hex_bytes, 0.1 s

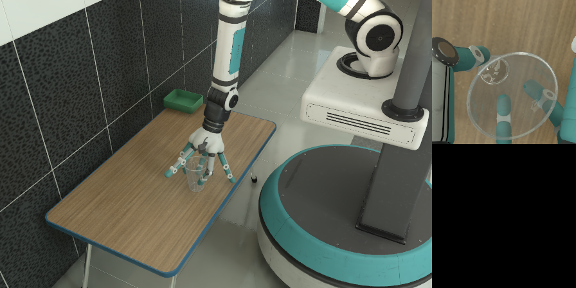R -61 832 962, -32 91 -28, -42 13 90, 51, tips 0 -37 147, 108 -35 133, 19 26 147, -19 26 147, -108 -35 133. Camera 1200, 0 60 80, 100 0 0

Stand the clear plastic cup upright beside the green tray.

8177F57C1800800800C458008008007F380180C800800800800800800800800800
